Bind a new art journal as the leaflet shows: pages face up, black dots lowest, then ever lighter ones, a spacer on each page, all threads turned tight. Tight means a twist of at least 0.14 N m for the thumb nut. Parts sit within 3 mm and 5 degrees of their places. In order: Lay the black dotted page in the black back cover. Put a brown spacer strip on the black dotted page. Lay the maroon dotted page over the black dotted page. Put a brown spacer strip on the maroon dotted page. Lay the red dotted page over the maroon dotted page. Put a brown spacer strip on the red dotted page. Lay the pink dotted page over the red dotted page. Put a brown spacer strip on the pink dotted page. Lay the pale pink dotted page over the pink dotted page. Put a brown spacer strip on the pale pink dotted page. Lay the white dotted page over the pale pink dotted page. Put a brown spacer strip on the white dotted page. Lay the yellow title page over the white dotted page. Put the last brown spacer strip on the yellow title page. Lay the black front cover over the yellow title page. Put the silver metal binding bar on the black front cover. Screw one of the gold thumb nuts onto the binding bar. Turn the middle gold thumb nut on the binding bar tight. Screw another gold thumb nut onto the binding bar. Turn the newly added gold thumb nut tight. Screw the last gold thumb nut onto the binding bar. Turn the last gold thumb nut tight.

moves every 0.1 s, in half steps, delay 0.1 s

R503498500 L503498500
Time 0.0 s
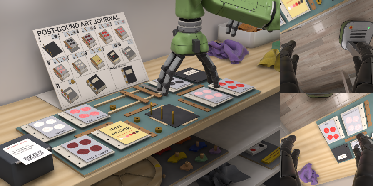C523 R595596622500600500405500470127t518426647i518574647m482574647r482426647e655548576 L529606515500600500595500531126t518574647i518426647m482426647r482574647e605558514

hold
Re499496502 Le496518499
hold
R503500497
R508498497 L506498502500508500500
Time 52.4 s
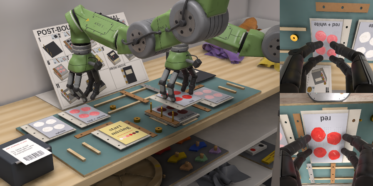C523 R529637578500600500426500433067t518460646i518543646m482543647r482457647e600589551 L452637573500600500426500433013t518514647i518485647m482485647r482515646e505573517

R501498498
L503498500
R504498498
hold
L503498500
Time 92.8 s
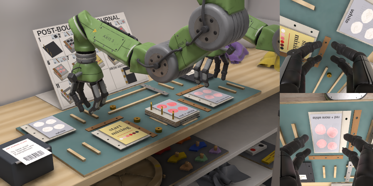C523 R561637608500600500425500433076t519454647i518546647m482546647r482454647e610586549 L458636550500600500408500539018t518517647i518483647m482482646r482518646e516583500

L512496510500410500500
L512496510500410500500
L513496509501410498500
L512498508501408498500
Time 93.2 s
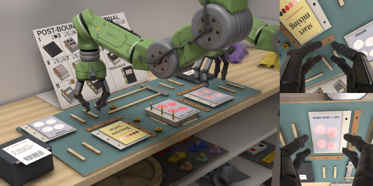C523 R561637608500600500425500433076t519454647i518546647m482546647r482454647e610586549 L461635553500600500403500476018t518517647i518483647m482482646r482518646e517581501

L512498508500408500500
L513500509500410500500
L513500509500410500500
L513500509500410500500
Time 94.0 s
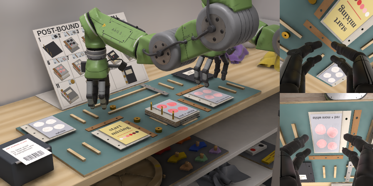C523 R561637608500600500425500433076t519454647i518546647m482546647r482454647e610586549 L465636557499600500497500400018t518517647i518483647m482482646r482518646e519576501

L513502509501408498500
L512502508501412498500
L509502505500434500500
L506500502500458500500
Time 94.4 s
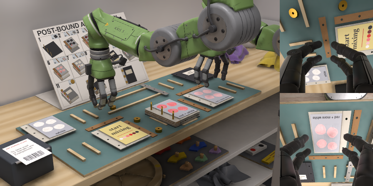C523 R561637608500600500425500433076t519454647i518546647m482546647r482454647e610586549 L467636559500600500556500417018t518517647i518483647m482482646r482518646e519574502

L504500501502480501500
hold
hold
hold
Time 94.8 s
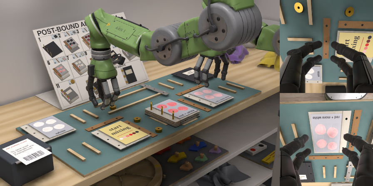C523 R561637608500600500425500433076t519454647i518546647m482546647r482454647e610586549 L468637559500600500567500426018t518517647i518483647m482482646r482518646e520573502

L500516500
L500536500
L500552500
L500556500500500500500
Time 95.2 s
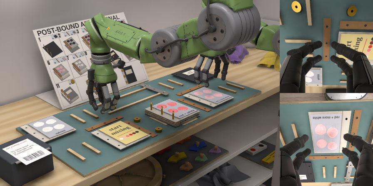C523 R561637608500600500425500433076t519454647i518546647m482546647r482454647e610586549 L468642559500600500567500425018t518517647i518483647m482482646r482518646e520574502

L501550498
L501538498
L501524498
L503514500
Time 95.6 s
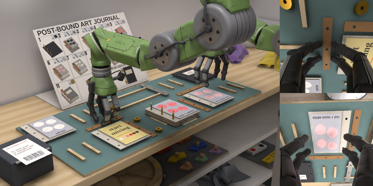C523 R561637608500600500425500433076t519454647i518546647m482546647r482454647e610586549 L468651560500600500567500425018t518517647i518483647m482482646r482518646e519577503

L501506498
Li500499500
hold
Lt500501500
Lt500498500i500502500m500502500r500498500
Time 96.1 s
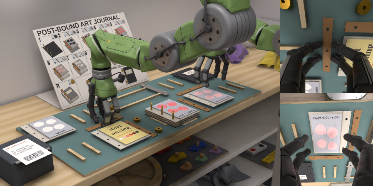C523 R561637608500600500425500433076t519454647i518546647m482546647r482454647e610586549 L468652560500600500567500425018t518517646i518483646m482482646r482518646e519578503

Lt500496500i500504500m500504500r500496500
hold
Lt500495500i500505500m500504500r500495500
Lt500495500i500505500m500504500r500495500
Lt500494499i500501500m500504500r500495500
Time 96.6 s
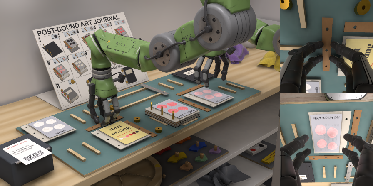C523 R561637608500600500425500433076t519454647i518546647m482546647r482454647e610586549 L468652559500600500567500425013t518516647i518487646m482486646r482515646e519578503

Lt500496498i500504499m500503499r500496499
Lt500492497i500510496m500508497r500490496
L501504498t500493497i500511496m500510496r500488495
L501498498t500494498i500511496m500510496r500487495
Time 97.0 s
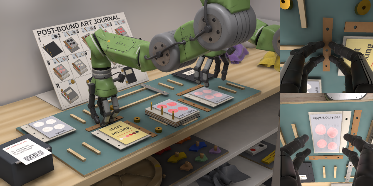C523 R561637608500600500425500433076t519454647i518546647m482546647r482454647e610586549 L468652560500600500567500425005t518511646i518489646m482490646r482514647e519578503

L503488497t500493497i500512495m500511495r500486495
L501472498i500513494m500512495r500486494
L501460498
L503456500
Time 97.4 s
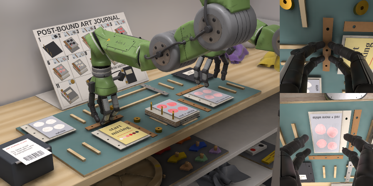C523 R561637608500600500425500433076t519454647i518546647m482546647r482454647e610586549 L468650560500600500567500426004t518510646i518490646m482490646r482513647e519577502

L504458498500502500500
L514468499500512500500
L528478498498528499500
L557478498498554499500
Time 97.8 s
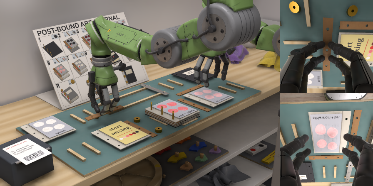C523 R561637608500600500425500433076t519454647i518546647m482546647r482454647e610586549 L469641560499600501564501423004t518510646i518490646m482490646r482513647e520575502

L582468499500578500500
L595470497500592500500
L598476497498594499500
L596488498498594499500
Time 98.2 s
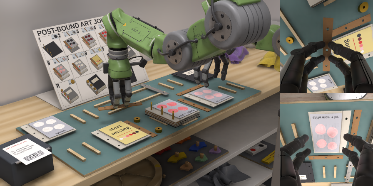C523 R561637608500600500425500433076t519454647i518546647m482546647r482454647e610586549 L483636559499600500520501402004t518510646i518490646m482490646r482513647e528575496

Re499498502 L595502500498594499500e530518471
L593512498498594499500
L591518499498590499500
L571514497500570497500
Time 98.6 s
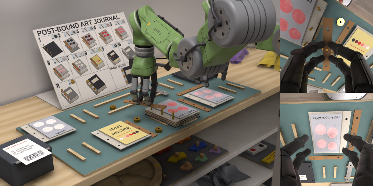C523 R561637608500600500425500433076t519454647i518546647m482546647r482454647e610586549 L503636559499600500455499411004t518510646i518490646m482490646r482513647e535578489

L545512497500544497500
L523506498501520498500
hold
hold
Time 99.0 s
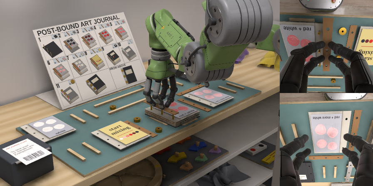C523 R561637608500600500425500433076t519454647i518546647m482546647r482454647e610586549 L513638559499600500426500433004t518510646i518490646m482490646r482513647e537580486

hold
L504498511
L507498522
L508500525
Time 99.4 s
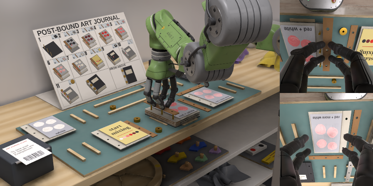C523 R561637608500600500425500433076t519454647i518546647m482546647r482454647e610586549 L514638560500600500426500433004t518510646i518490646m482490646r482513647e537580486

L506502521
L504502514
hold
L501500498
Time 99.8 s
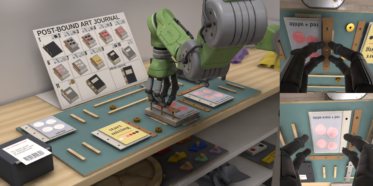C523 R561637608500600500425500433076t519454647i518546647m482546647r482454647e610586549 L515639565500600500426500433004t518510646i518490646m482490646r482513647e536579490

L501502498
L501506498
L501508498
L501512498
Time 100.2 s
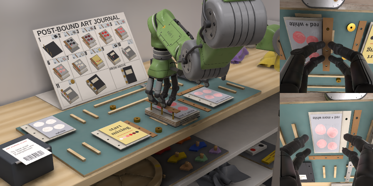C523 R561637608500600500425500433076t519454647i518546647m482546647r482454647e610586549 L515639565500600500426500433004t518510646i518490646m482490646r482513647e536580490

L501512498
L501510498
L501508498
hold
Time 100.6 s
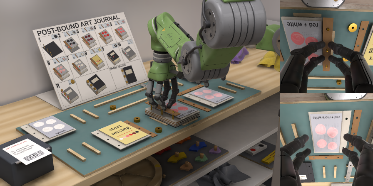C523 R561637608500600500425500433076t519454647i518546647m482546647r482454647e610586549 L515642565500600500426500433004t518510646i518490646m482490646r482513647e536580490

hold
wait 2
L500502497
L500498497
L500496497
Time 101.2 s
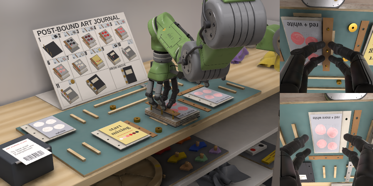C523 R561637608500600500425500433076t519454647i518546647m482546647r482454647e610586549 L515642565500600500426500433004t518510646i518490646m482490646r482513647e536580491

L501496498500502500500
hold
L503500497
L501504498
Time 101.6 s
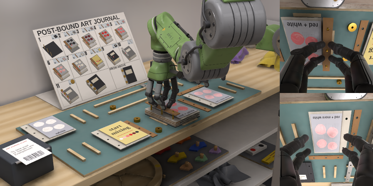C523 R561637608500600500425500433076t519454647i518546647m482546647r482454647e610586549 L515641565500600500426500433004t518510646i518490646m482490646r482513647e536580491

L501506498
L501506498
hold
L501506498
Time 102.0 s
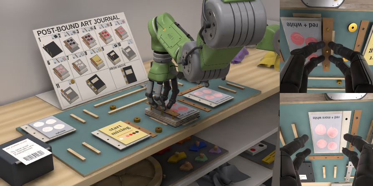C523 R561637608500600500425500433076t519454647i518546647m482546647r482454647e610586549 L515642565499600500426500433004t518510646i518490646m482490646r482513646e536580490

Li500507497
Li500507497
hold
hold
hold
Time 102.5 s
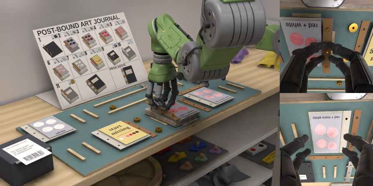C523 R561637608500600500425500433076t519454647i518546647m482546647r482454647e610586549 L515643565500600500426500433000t518507644i518495644m482490646r482513646e536581490

R501514498 L501506498
R501530498 L500512497t500502501i500499501m500503499r500494498
R500542497 L500516497
R498544499 L501516498
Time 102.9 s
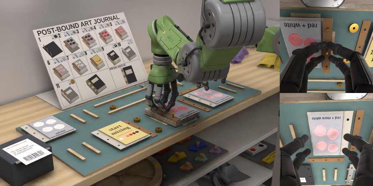C523 R561641608500600500425500433076t519454647i518546647m482546647r482454647e610587549 L515644565500600500425500433000t518508645i518494645m482489646r482513646e536581490

R501540498 L501510498t500498499i500502499m500506497r500493497
R501532498 L501506498t500495498i500507497m500511495r500488495
R501520498 Lt500494497i500509496m500513494r500486494
R501510498
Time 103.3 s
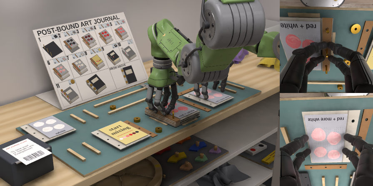C523 R561649608500600500425500433076t519454647i518546647m482546647r482454647e610589549 L515647565500600500426500433000t518508645i518495644m482489646r482512646e536582490

R501504498 Lt500501500i500499500m500504498r500495498
hold
hold
Rt500505500i500495500m500494500r500505500 Lt500501501i500499501m500503499r500496499
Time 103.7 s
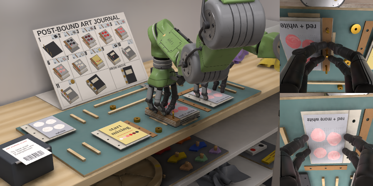C523 R561649608500600500425500433076t519454647i518546647m482546646r482454647e610590549 L515647565500600500426500433000t518509645i518494645m482489646r482512646e536582491

Rt500511500i500489500m500489500r500511500 Lt500504501i500494501m500499499r500500499
Rt500512500i500488500m500488500r500511500 Lt500508502i500489502m500494501r500505500
R503504497t500506500i500494500m500494500r500507500 Lt500509501i500488501m500492500r500506500
Rt500505499i500491499m500490499r500509499 Li500492501m500493501r500506501
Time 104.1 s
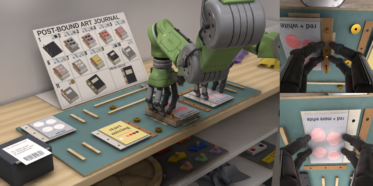C523 R561649608500600500425500433067t519460647i518543647m482543647r482457647e610590549 L515647565500600500426500433011t518514646i518487646m482487646r482514646e536582491

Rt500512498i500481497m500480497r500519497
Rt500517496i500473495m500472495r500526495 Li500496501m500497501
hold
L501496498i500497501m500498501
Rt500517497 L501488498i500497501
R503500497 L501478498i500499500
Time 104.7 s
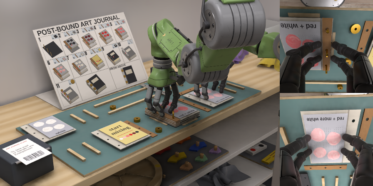C523 R561649608499600500425500433067t519459647i518542647m482542647r482457647e610590549 L515646564500600500426500433021t518518646i518481646m482482647r482518647e536582490

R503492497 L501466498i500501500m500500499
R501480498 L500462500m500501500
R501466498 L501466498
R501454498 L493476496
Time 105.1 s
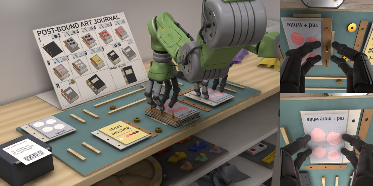C523 R561648608500600500425500433067t519459647i518542647m482542647r482457647e610589549 L515640565500600500425500433021t518518646i518481647m482481646r482518647e536580490

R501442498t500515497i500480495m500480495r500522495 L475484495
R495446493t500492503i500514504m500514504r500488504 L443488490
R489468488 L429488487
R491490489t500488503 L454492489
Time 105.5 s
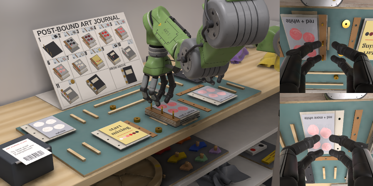C523 R561637608500600501425500433020t519479644i518515642m482515642r482485642e610587549 L509637564500600500425500433021t518518646i518481647m482482647r482518647e535579491

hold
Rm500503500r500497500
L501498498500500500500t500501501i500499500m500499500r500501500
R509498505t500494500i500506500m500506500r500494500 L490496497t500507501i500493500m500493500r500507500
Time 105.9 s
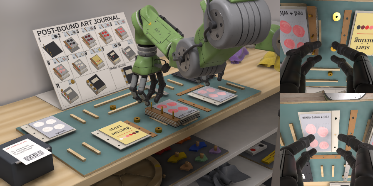C523 R559636606500600500425500433050t519467647i518533647m482532647r482468647e610586549 L503636563500600500425500433021t518518646i518481647m482482647r482518647e534578492

R520498514t500489500i500511500m500511500r500489500 L471494494t500512500i500488500m500488500r500512500
R524500521500498500500t500488500i500512500m500513500r500488500 L434490488t500516500i500483500m500483500r500516500
R526504522m500509500 L398484484t500517500i500482500m500482500r500518500
R518504516500498500500 L376484478t500516500i500483500m500483500r500517500
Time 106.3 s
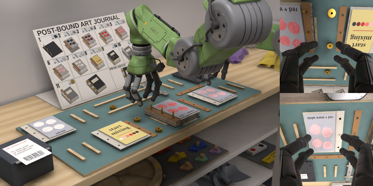C523 R562636609500600500426500433068t519458647i518541647m482541647r482459647e610586549 L497635562501600500425501433042t518530647i518471647m482471647r482529647e532578494

R509502505 L369488477500500503500
Rr500499500 L369492477m500493499
L370496476
L370500476
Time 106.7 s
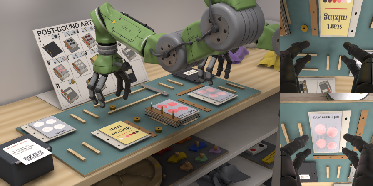C523 R565637611500600500426500432075t519455647i518545647m482545647r482455647e610586550 L470632558501600500425501433074t518545647i518455647m482455647r482545647e521577500

L369506477
L369510480
L371514479
L395514481
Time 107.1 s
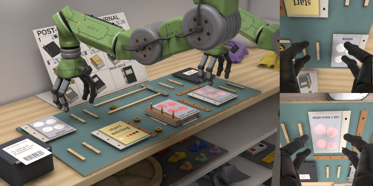C523 R565636611500600500426500432075t519455647i518545647m482545647r482455647e610586550 L443634553501600500425501433075t518545647i518455647m482454646r482545647e504573507

L429510487
L464504493
hold
hold
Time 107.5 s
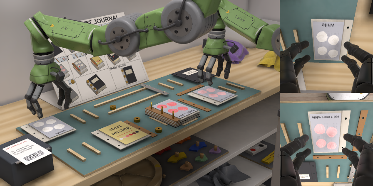C523 R564636611500600500426500432075t519455647i518545647m482545647r482455647e610586549 L427637551501600500425501433075t518545647i518455647m482454646r482545647e492568510

R503500500
hold
hold
hold
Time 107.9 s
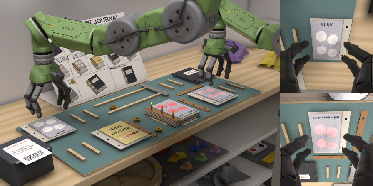C523 R565637611500600500426500432075t519455647i518545647m482545647r482455647e610586550 L427636551500600500425500433075t518545647i518455647m482454646r482545647e492569510

R502500501 L503500500
hold
hold
hold
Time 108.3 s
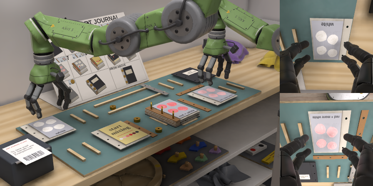C523 R565637611500600500426500432075t519455647i518545647m482545647r482455647e610586550 L427637551500600500425500433075t518545647i518455647m482454646r482545647e492569510

R503514500
R503530500 L500498500
R503542500
R501544498
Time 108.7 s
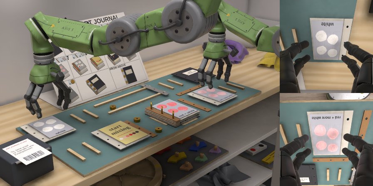C523 R565641611500600500426500432075t519455647i518545647m482546647r482455647e610587550 L427637551500600500425500433075t518545647i518455647m482454646r482545647e492569510

R503540497
R503532500
R503522500
R501512498
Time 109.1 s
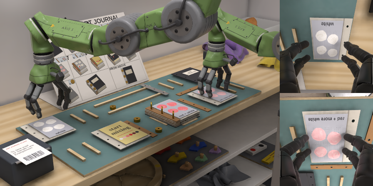C523 R565649612500600500426500432075t519455647i518545647m482546647r482455647e610589549 L427637551500600500425500433075t518545647i518455647m482454646r482545647e492569510

hold
Ri500501500m500501500
hold
Ri500502500
Rm500502500
Ri500499500m500499500
Rt500506500i500493500m500493500r500506500
Rt500512500i500488500m500488500r500512500
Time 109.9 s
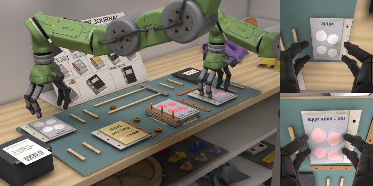C523 R565649611499600500426499432075t519454647i518545646m482545646r482454647e610590549 L427637551500600500425500433075t518545647i518455647m482454646r482545647e492569510

hold
Rt500500499i500497500m500497500r500502500
Rt500506499i500487499m500487499r500512499 L503498500
Rt500513498i500477497m500477497r500522497
Rt500517497i500473495m500473495r500527495
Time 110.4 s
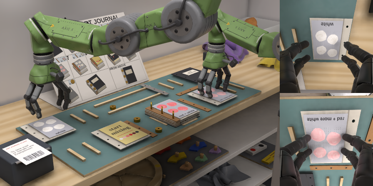C523 R565649611500600500426500432068t519459647i518542647m482542647r482457647e610590549 L427637551500600500425500433075t518545647i518455647m482454646r482545647e492569510

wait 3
R506500500
R506492500
R503478500
R501462498
R501450498
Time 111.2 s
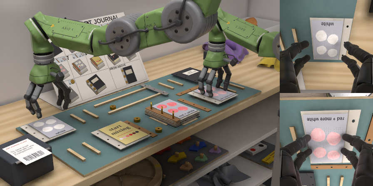C523 R565647611500600500426500432067t519459647i518542647m482542647r482457647e610589549 L427637551500600500425500433075t518545647i518455647m482454646r482545647e492569510

R501440498
R492450491
R479470479
R454482455
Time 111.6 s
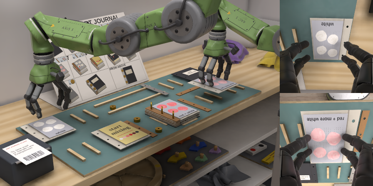C523 R564637611500600500426500432067t519459647i518542647m482542647r482457647e610587549 L427637551500600500425500433075t518545647i518455647m482454646r482545647e492569510

R429482432
R413486415
R408494411500502500500
R408506411
